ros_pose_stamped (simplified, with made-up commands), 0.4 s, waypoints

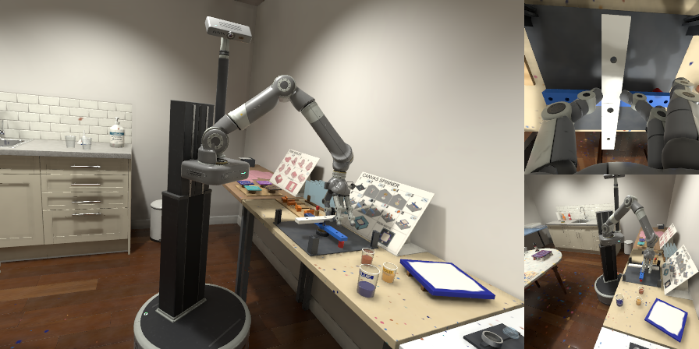R 575 238 97, 0 -5 -100, 82 -57 3, 27, tips 0 -27 175, 30 108 171, 0 24 177, -30 95 176. Base. Camera 961 -1026 516, -51 83 -20, 84 54 10
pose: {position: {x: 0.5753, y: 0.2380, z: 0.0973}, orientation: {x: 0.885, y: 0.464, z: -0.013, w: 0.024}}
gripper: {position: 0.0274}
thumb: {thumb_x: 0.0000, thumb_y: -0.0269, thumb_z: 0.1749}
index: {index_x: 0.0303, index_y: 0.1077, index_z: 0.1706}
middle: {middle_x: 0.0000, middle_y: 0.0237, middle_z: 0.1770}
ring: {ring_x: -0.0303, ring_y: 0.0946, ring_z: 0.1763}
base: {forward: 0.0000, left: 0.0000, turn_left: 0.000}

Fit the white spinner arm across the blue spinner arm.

pose: {position: {x: 0.5749, y: 0.2375, z: 0.0854}, orientation: {x: 0.886, y: 0.463, z: -0.015, w: 0.024}}
gripper: {position: 0.0127}
thumb: {thumb_x: 0.0000, thumb_y: -0.0058, thumb_z: 0.1672}
index: {index_x: 0.0303, index_y: 0.1078, index_z: 0.1705}
middle: {middle_x: 0.0000, middle_y: -0.0066, middle_z: 0.1640}
ring: {ring_x: -0.0303, ring_y: 0.0945, ring_z: 0.1764}
base: {forward: 0.0005, left: 0.0000, turn_left: -0.001}
